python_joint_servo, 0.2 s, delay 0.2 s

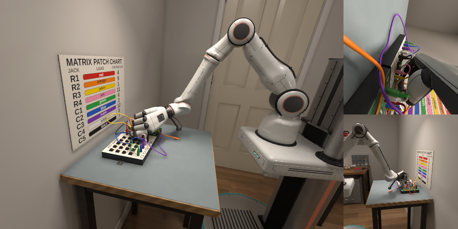R joints 15 39 116 -38 -66 -31, 748 -12 55, 89 -11 -43, 16 99 7, 0, tips 22 53 155, 26 76 159, 9 64 89, -14 62 79, -31 59 72. Torso joints 516. Base. Camera 557 677 413, 0 -94 -34, -100 -3 9
arm.servo_j([0.259, 0.674, 2.029, -0.668, -1.157, -0.537])
arm.gripper.move(0.000)
arm.move_thumb(0.022, 0.053, 0.155)
arm.move_index(0.026, 0.076, 0.159)
arm.move_middle(0.009, 0.064, 0.089)
arm.move_ring(-0.014, 0.062, 0.079)
arm.move_little(-0.031, 0.059, 0.072)
torso.move(0.516)
base.move(0.000, 0.000, 0.000)

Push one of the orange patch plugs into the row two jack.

arm.servo_j([0.260, 0.686, 2.027, -0.662, -1.164, -0.544])
arm.move_thumb(0.028, 0.079, 0.140)
arm.move_index(0.032, 0.050, 0.140)
arm.move_ring(-0.014, 0.062, 0.078)
